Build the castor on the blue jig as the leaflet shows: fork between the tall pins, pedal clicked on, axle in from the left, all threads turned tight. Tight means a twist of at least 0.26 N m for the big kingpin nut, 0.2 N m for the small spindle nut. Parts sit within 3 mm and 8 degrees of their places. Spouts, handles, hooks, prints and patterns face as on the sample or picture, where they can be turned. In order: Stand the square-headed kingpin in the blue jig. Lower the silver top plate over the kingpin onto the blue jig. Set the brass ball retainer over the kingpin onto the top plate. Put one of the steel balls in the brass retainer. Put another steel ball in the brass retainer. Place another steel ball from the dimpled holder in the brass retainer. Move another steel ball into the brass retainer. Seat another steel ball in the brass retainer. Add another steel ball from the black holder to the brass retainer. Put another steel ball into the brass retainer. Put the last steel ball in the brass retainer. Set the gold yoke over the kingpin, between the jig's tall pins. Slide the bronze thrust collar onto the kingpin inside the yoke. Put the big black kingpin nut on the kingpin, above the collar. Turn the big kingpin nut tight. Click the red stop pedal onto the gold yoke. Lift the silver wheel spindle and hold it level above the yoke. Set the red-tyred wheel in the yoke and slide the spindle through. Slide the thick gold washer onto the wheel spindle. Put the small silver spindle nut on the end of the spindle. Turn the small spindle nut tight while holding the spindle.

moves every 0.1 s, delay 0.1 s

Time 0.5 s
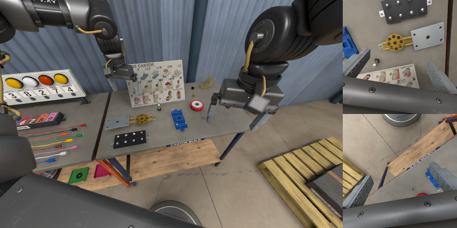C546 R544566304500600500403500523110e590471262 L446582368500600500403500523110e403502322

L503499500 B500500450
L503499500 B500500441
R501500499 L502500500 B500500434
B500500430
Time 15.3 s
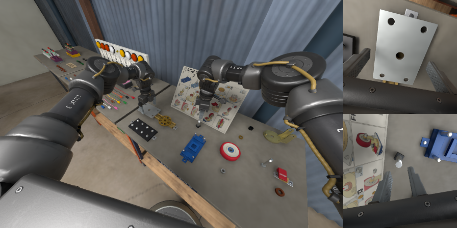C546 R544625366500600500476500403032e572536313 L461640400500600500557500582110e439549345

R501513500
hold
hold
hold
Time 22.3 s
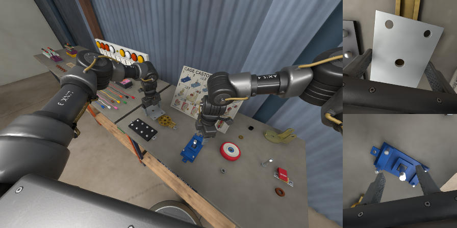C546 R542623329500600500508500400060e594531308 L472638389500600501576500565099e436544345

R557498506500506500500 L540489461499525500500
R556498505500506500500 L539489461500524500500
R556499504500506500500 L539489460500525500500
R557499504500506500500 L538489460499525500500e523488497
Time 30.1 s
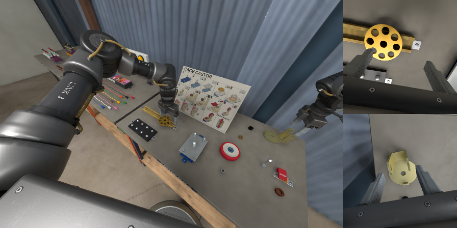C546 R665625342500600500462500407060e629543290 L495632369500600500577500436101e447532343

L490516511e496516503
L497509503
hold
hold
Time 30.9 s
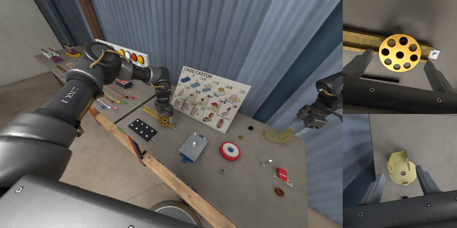C546 R665625342500600500462500407060e629543290 L490639375500600500576500436101e445539344

L500514500
L500512500
L500508500
hold
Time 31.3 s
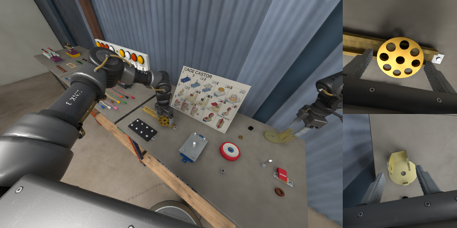C546 R665625342500600500462500407060e628543290 L490644375500600500576500436101e445542345

hold
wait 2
L500499500500499500480
hold
hold
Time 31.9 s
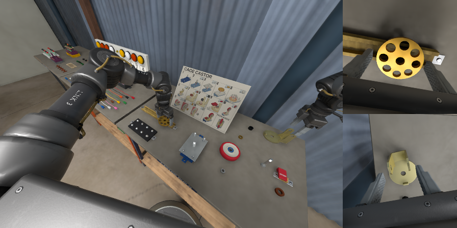C546 R665625342500600500462500407060e628543290 L490644375500600500577500436101e446543345

hold
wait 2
L500499499
L501493499
L503486496
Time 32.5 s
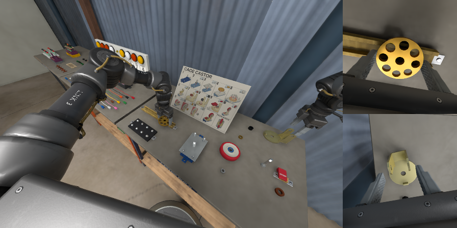C546 R665625342500600500462500407060e628543290 L490644375500600500577500436086e446543345

L512480486
L522478474
L531478466
L533482463500499501500
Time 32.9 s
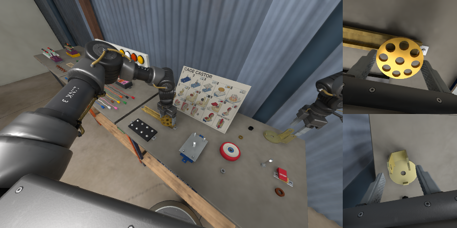C546 R665625342500600500462500407060e629543290 L496636368500600500577500436086e447538344

R500500500 L535485461
L534486461
L534486461
L534485461500499500500
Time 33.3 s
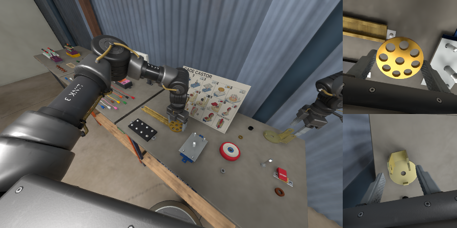C546 R665625342500600500462500407060e628543290 L510630352499600501578501437086e455534342

L534486461e530490490
L534487462e531491489
L532493464499499500500e531497489
L529500467e528502490
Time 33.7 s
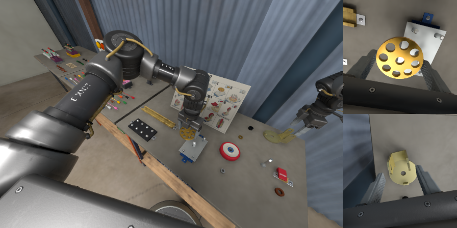C546 R665625342500600500462500407060e628543290 L524625336499600501578501438086e467531338

L519508477
L510511489
L503508497
L500503499
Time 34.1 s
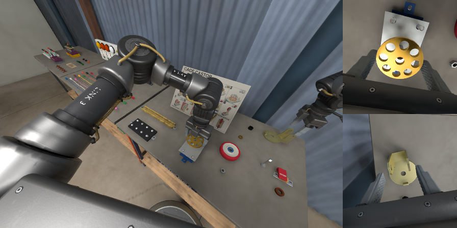C546 R665625342500600500462500407060e628543290 L531628328499600500579501438086e476533335

hold
hold
L500499500
L500500501
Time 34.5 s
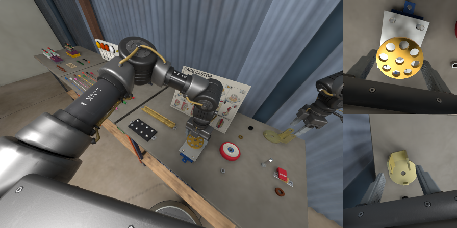C546 R665625342500600500462500407060e628543290 L531629328500600500579500438086e477533335

L500503501500499499500
L500504501
L500504500
hold
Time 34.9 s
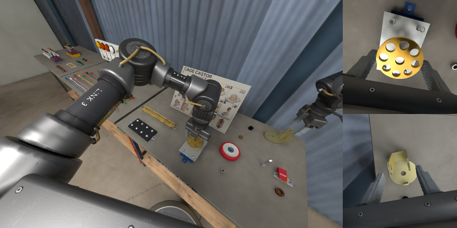C546 R665625342500600500462500407060e628543290 L532630329500600500579500439086e476534336

L500501499
hold
L499499500
hold
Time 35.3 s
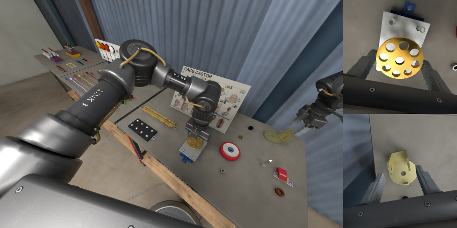C546 R665625342500600500462500407060e628543290 L532631328500600500579500439086e477535336

hold
hold
L500506500
L500514500
L500522499
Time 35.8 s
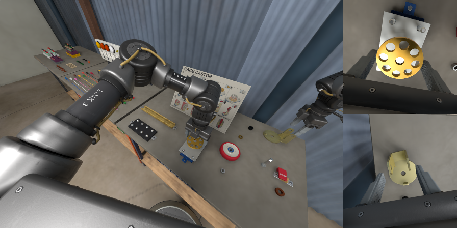C546 R665625342500600500462500407060e628543290 L532631329500600500579500439086e477536336

L500523500501500500500
L500519500
L500511500
L500504499
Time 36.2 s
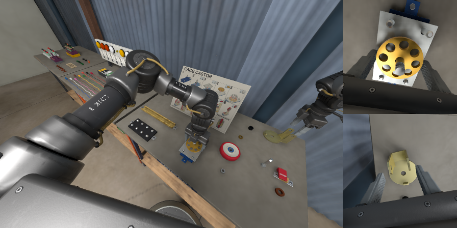C546 R665625342500600500462500407060e628543290 L532640329500600500579500439086e478542336

hold
hold
hold
L499501500500500501510
hold
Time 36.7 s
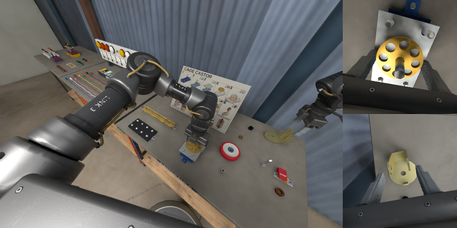C546 R665625342500600500462500407060e628543290 L532642329500600500579500439086e478543336

hold
hold
L500499500
L500492499
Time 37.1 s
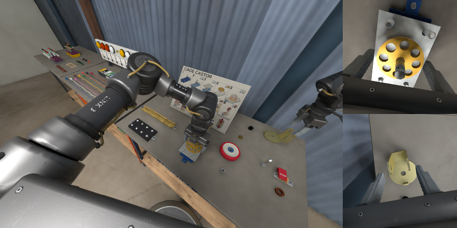C546 R665625342500600500462500407060e628543290 L532642329500600500579500439096e479543336

L500483499
L497469500
L492460502500500500460
L475468507500500500460e472472506
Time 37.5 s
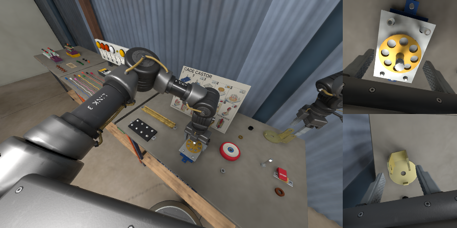C546 R665625342500600500462500407060e628543290 L531635328500600501579501439096e477538336

L458483511500499500460
L448496513500498500460
L447504513499498500460
L447508513499498500472
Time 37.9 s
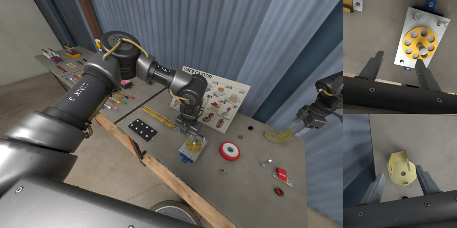C546 R665625342500600500462500407060e628543291 L517627332500600501580501440055e462531340

L446508513500498500500
L447508513500498500500e449502504
L447508513500498500500e450501501
L447507513500498501500
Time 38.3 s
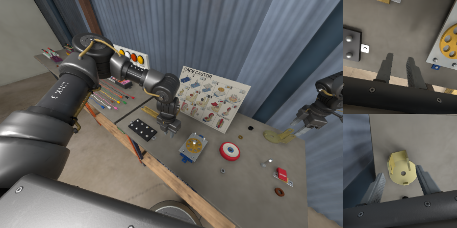C546 R665625342500600500462500407060e628543290 L495630338500600501582500442027e441532343

L447508513500498501500
L449511512
L455514511500498500500
L468515508
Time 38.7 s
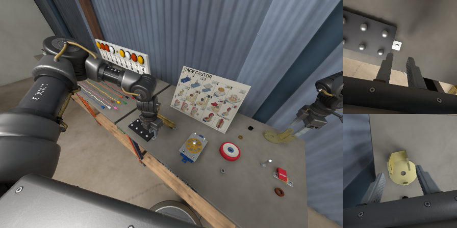C546 R665625342500600500462500407060e628543290 L474633343500600500583500445027e421535342

L483514505
L494509502
hold
hold
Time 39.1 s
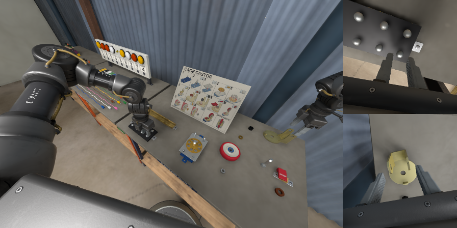C546 R665625342500600500462500407060e629543290 L465639345500600500584500446027e413539341

hold
hold
L500505500
L501510500
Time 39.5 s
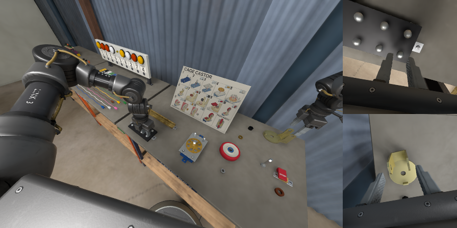C546 R665625342500600500462500407060e629543290 L465639345500600500584500446027e412539341

L500513500
L500512500
L500508500
hold
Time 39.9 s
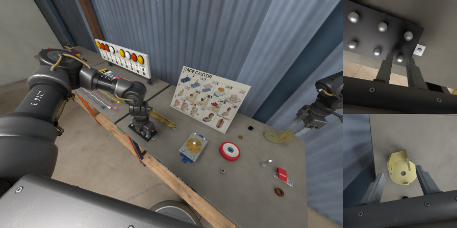C546 R665625342500600500462500407060e628543290 L464644345500600500584500446027e413542341

hold
hold
L500500499500500500484
hold
hold
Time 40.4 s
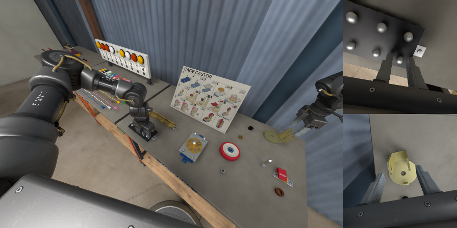C546 R665625342500600500462500407060e628543290 L465644345500600500584501446027e413543341

hold
hold
hold
L501496500
L503489499e501489499
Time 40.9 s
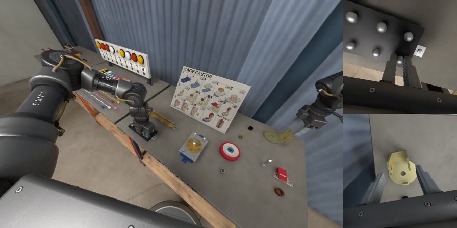C546 R665625342500600500462500407060e628543290 L465644345500600500584501446014e413543341

L515484496e512486502
L532484491500502500500e530486505
L547487486
L553491484500502500500
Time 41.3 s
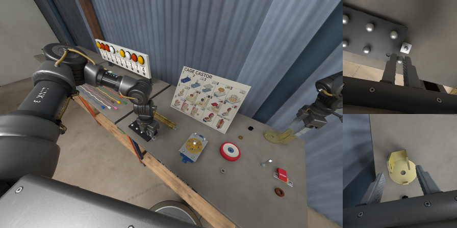C546 R665624342500600500462500407060e629543291 L474639343500600501583500444014e419538342

L555493484500503500500
L554495484
L554495484500502499500
L554494483500502499500
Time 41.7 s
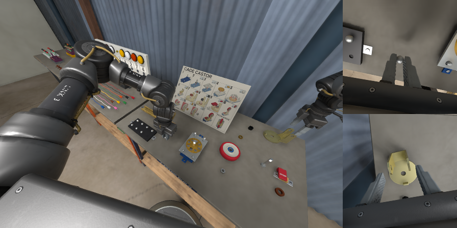C546 R665624342500600500462500407060e628543290 L496636336500600500581501442014e441537344

L554495483500503500500e553498492
L554497484500503500500e555499488
L545503487e544503489
L530510490500501499500
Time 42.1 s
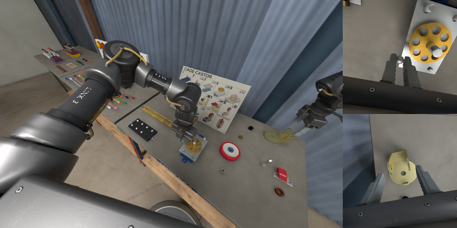C546 R665625342500600500462500407060e628543290 L518634330500600500579500439014e463537341

L515513495
L505513499
L500509500500500500500
L499505500
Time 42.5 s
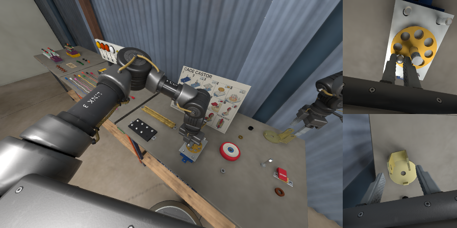C546 R665625342500600500462500407060e629543290 L524639328500600500579500439014e471541339

L500501500
hold
hold
L500499500500500500510
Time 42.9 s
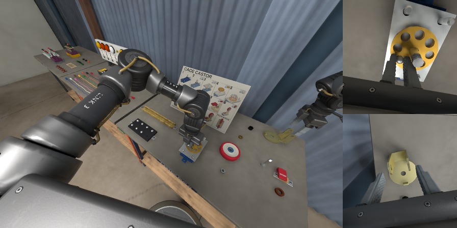C546 R665625342500600500462500407060e628543290 L524640328500600500579500439014e471542339

L500499500500500500504
L500498500
L499492500
L495485502500499500500
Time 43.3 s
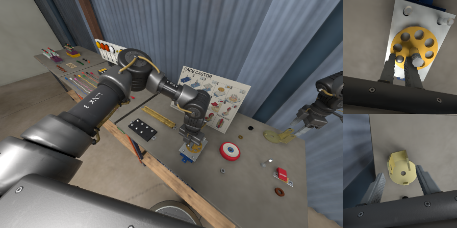C546 R665625342500600500462500407060e628543290 L524639328500600500579500438018e472541339

L479484507500495500500
L461487513500490500508
L449493518500487500500
L445499520500486500500
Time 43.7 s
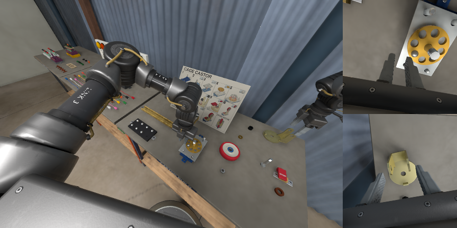C546 R665625342500600500462500407060e628543291 L513633332500600501584500446026e463537341

L445502519500486500500e447497506
L446501519500486500500
L446500519500486500500
L445501519500486500500
